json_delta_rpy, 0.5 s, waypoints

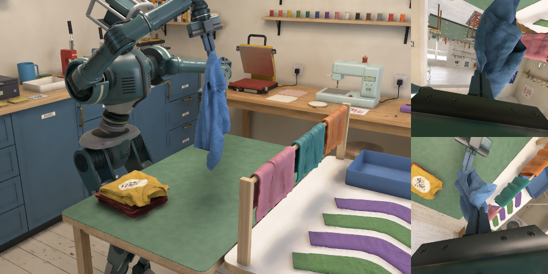R 514 -42 1316, 28 7 -96, 55 81 22, 4. L 468 -1 1115, 33 -93 -14, 94 33 0, 2. Base. Camera 1316 -1307 1534, -52 79 -33, 84 55 0

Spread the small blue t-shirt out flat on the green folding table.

{"right": {"position": {"x": -0.1, "y": 0.0, "z": 0.2}, "rotation": {"roll": 0.7, "pitch": 0.0, "yaw": -2.0}, "grip": 0.00}, "left": {"position": {"x": 0.4, "y": 7.7, "z": 3.2}, "rotation": {"roll": 1.1, "pitch": 0.4, "yaw": 0.5}, "grip": 0.00}, "base": {"forward": 0.0, "left": -0.2, "turn_left": 0.0}}
